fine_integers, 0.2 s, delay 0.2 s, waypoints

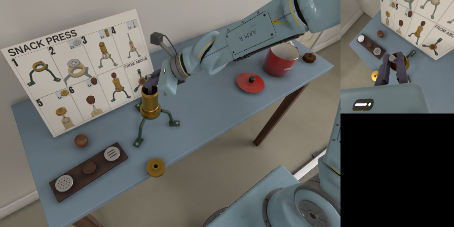R 556 152 224, 55 60 -58, 74 -67 0, 15. Camera 171 380 678, 46 -37 -81, -58 -82 5
55622,15193,22388,-22941,-10182,-11780,1481

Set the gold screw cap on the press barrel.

54589,13163,23488,-22943,-10188,-11787,3033
